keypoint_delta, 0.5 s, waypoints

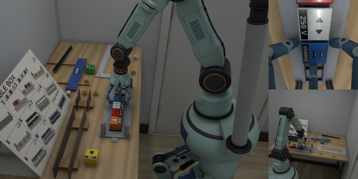R -25 781 976, -1 100 -1, -84 0 54, 62, tips 0 -39 146, 36 22 146, -31 18 146. Base. Camera 1620, 3 59 80, 100 -6 0

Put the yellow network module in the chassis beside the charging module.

R500490500504500498496500502t500499500i499499500m497502500 B500500500
